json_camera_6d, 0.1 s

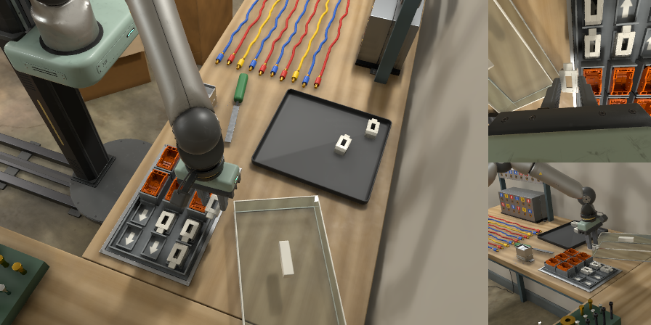R -60 80 828, 7 59 80, -94 -23 25, 29. Base. Camera 814, 2 -57 -82
{"arm": {"position": [-0.060, 0.080, 0.828], "rotation": [-0.332, 0.773, -0.540, -0.941, -0.229, 0.250], "gripper": 0.029}, "base": [0.000, 0.000, 0.000]}

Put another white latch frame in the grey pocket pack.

{"arm": {"position": [-0.115, 0.105, 0.819], "rotation": [-0.332, 0.773, -0.540, -0.942, -0.245, 0.228], "gripper": 0.023}, "base": [0.000, 0.000, 0.000]}
